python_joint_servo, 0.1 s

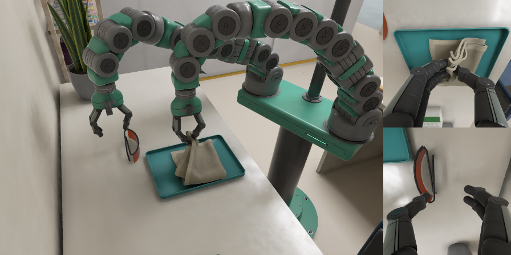R joints 11 23 -4 -2 3 38 21, 811 -272 91, 4 0 -100, 92 -39 3, 65, tips 0 -42 146, 12 40 147, -12 40 147. L joints -28 15 -1 11 -7 30 2, 663 -71 90, 7 13 -99, -89 45 0, 3, tips 0 18 145, 12 -4 146, -12 0 146. Camera 1120 437 692, -53 -57 -63, -73 68 0
right.servo_j([0.186, 0.407, -0.065, -0.032, 0.056, 0.669, 0.363])
right.gripper.move(0.065)
right.move_thumb(0.000, -0.042, 0.146)
right.move_index(0.012, 0.040, 0.147)
right.move_middle(-0.012, 0.040, 0.147)
left.servo_j([-0.490, 0.266, -0.012, 0.193, -0.127, 0.523, 0.035])
left.gripper.move(0.003)
left.move_thumb(0.000, 0.018, 0.145)
left.move_index(0.012, -0.004, 0.146)
left.move_middle(-0.012, 0.000, 0.146)

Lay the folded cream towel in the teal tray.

right.move_index(0.012, 0.041, 0.147)
right.move_middle(-0.012, 0.041, 0.146)
left.servo_j([-0.491, 0.272, -0.014, 0.188, -0.127, 0.527, 0.037])
left.gripper.move(0.000)
left.move_thumb(0.000, -0.004, 0.135)
left.move_index(0.012, 0.013, 0.138)
left.move_middle(-0.012, 0.016, 0.137)
